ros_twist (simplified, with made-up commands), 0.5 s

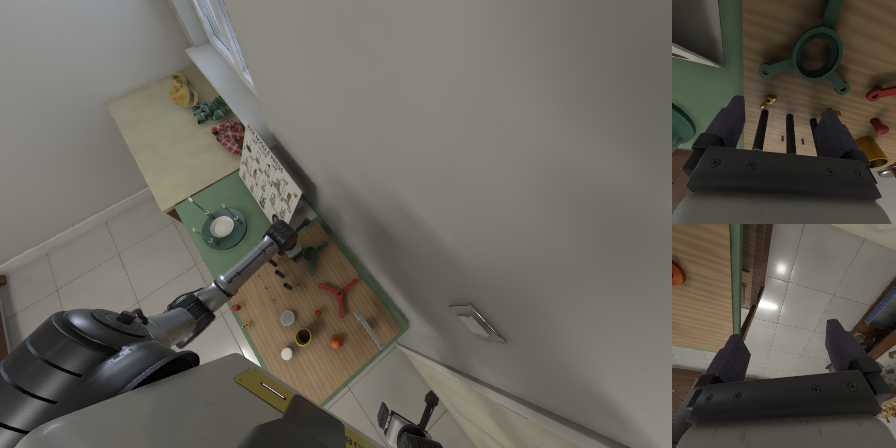R 50 -250 203, 0 0 -100, 0 -100 0, 94. L 339 283 123, -1 1 -100, -40 -92 -1, 88. Base. Head 27 68. Camera 211 26 960, 33 17 -93, 46 -89 0

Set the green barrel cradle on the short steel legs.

right_twist: {linear: {x: 0.000, y: 0.000, z: 0.000}, angular: {x: 0.00, y: 0.00, z: 0.00}}
right_gripper: {position: 0.094}
left_twist: {linear: {x: 0.013, y: -0.071, z: -0.068}, angular: {x: 0.00, y: 0.00, z: -0.04}}
left_gripper: {position: 0.088}
cmd_vel: {linear: {x: 0.000, y: 0.000}, angular: {z: 0.000}}
head: {pan: 0.00, tilt: 0.00}
